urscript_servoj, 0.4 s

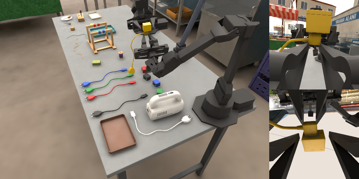R joints 64 29 75 142 30 -140, 306 167 328, 14 97 18, -99 13 6, 52. L joints 19 0 129 110 91 52, 310 179 291, -12 -95 27, -99 14 5, 17. Camera 605 912 695, -22 -70 -68, -95 32 -2
servoj([1.1116, 0.5070, 1.3017, 2.4863, 0.5238, -2.4383]) # right
rq_move(54) # right
servoj([0.3382, 0.0056, 2.2597, 1.9139, 1.5919, 0.8993]) # left
rq_move(188) # left

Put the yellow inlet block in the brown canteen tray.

servoj([1.0746, 0.3397, 1.5851, 2.5359, 0.6409, -2.5154]) # right
servoj([0.2863, -0.0295, 2.2244, 1.8115, 1.5533, 0.9984]) # left
rq_move(227) # left
